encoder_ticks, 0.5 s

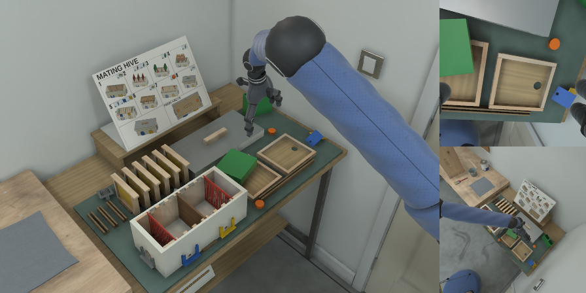R joints -36 142 -93 96 32 38 -92, 87 -1027 235, -23 -8 -97, -89 -38 24, 143, tips 0 -84 177, 15 82 178, -15 82 178. Torso joints 624. Base. Camera 818 -18 1189, -36 -65 -66, -87 49 -1
1639,3667,988,3139,2413,2476,1001,143,0,-84,177,15,82,178,-15,82,178,624,0,0,2048

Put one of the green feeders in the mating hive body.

1632,3618,1051,3061,2419,2592,1027,143,0,-83,177,15,82,178,-15,82,178,624,0,0,2048
